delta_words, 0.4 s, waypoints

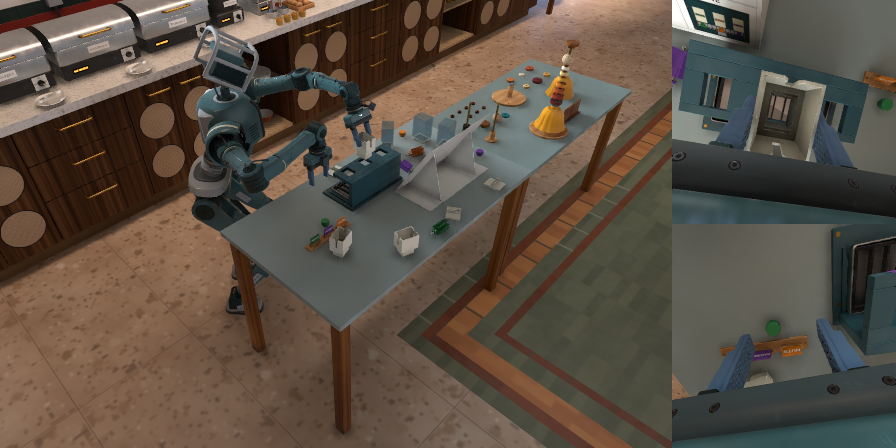R -95 1179 1626, 0 100 -1, 68 0 74, 68. L 88 1127 1805, 28 91 -30, -71 -1 -71, 55. Base. Camera 1362, -2 66 75, 100 2 0

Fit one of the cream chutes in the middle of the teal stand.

R away 1 tipaway 0 L right 4 down 6 near 3 tipright 1 close 4
